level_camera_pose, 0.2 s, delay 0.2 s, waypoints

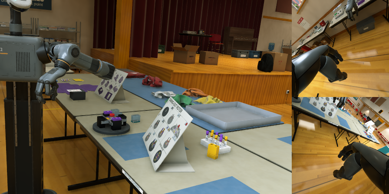R -809 363 972, 0 100 0, 99 0 -14, 45, tips 17 16 123, 26 78 124, 6 78 124, -13 40 66. L -390 303 1143, 0 100 0, 53 0 85, 40, tips 17 -18 124, 26 -75 125, 6 -75 125, -13 -40 67. Base. Camera 1425, 2 23 97, 100 -8 0
R298591493500600500599500486045t500500500i500500500m500500500r500500500 L403576536500600500553500585040t500500500i500500500m500500500r500500500 B500500500

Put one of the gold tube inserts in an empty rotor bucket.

R298591493500600500599500486046m500500501 Lt499501500m500499500r500500498 B600511629
